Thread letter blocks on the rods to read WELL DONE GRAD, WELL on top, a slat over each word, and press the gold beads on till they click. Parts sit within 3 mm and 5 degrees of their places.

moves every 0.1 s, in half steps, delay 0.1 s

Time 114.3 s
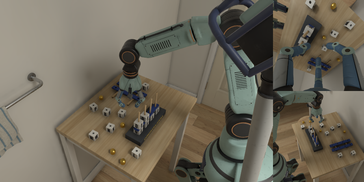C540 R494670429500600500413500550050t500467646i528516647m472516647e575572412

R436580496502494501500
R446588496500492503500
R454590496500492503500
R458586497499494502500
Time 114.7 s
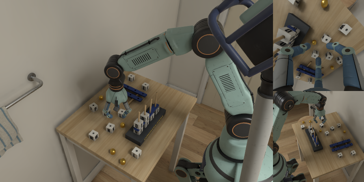C540 R481687428500600500411500545050t500467646i528516647m472516647e557581415

R467568498499494502500
R474552498
R484532498502498501500
R493518500
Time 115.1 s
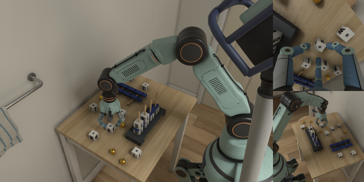C540 R474701427500600500409501542050t500467646i528516647m472516647e546589416

R497508500
hold
hold
hold
R501510498
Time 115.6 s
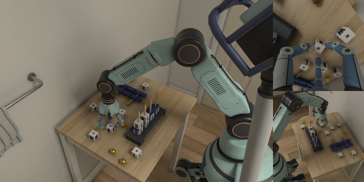C540 R473702428500600500409500542050t500467646i528516647m472516647e544591416

R501520498t500504500i496498500m504498500
R500522500t500503500i496498499m504498499
R500518500t500504500i497498500m503498500
R500512500i496498499m504498499
